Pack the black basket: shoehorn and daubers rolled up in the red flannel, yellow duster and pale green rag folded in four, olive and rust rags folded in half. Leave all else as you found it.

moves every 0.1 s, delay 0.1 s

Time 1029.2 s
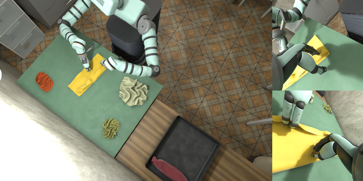C576 R409810368499600507516507401008t513529605i518549605m504550605e363789443 L443808368508600494582490443044t513489605i517433605m503432605e526786353

L507498496
L507499495
L507499496e503504501
L506498497
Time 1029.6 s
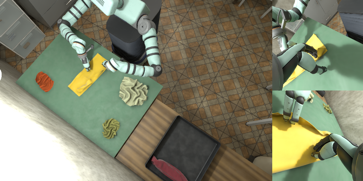C576 R409810368499600507516507401008t513529605i518549605m504550605e363789443 L446808365508600495582490443044t513489605i517433605m503432605e529786353

L503498498
hold
hold
hold
L501499502
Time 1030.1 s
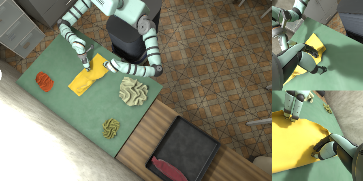C576 R409810368499600507516507401008t513529605i518549605m504550605e363789443 L447808365508600494582490443044t513489605i517433605m503432605e529787353

Rm500500501 L504499503
L508498505
L511498507
L512498508
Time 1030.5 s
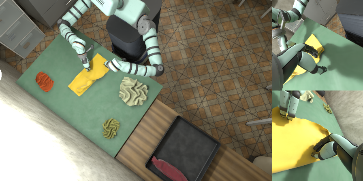C576 R409810368499600507516507401008t513529605i518549605m504549606e363789443 L450808366508600494582490443044t513489605i517433605m503432605e533786354

L513499509
L512498508
Ri500503501 L505495506
Rm499501500 L498491504
